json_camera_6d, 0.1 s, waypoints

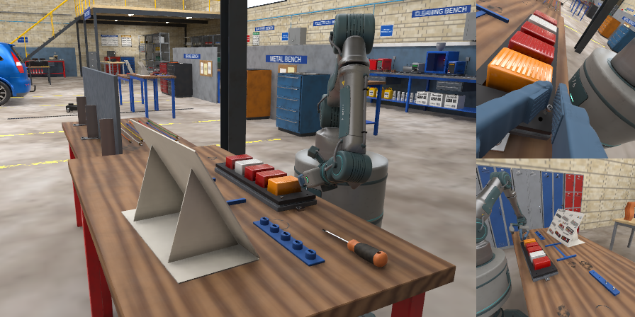R 206 63 1208, -27 17 95, 92 -25 31, 7. Base. Camera 1301, 1 -97 -25
{"arm": {"position": [0.206, 0.063, 1.208], "rotation": [-0.291, -0.953, 0.084, 0.917, -0.252, 0.310], "gripper": 0.007}, "base": [0.000, 0.000, 0.000]}

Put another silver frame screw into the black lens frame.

{"arm": {"position": [0.206, 0.072, 1.204], "rotation": [-0.290, -0.953, 0.084, 0.917, -0.252, 0.310], "gripper": 0.005}, "base": [0.000, 0.001, 0.000]}
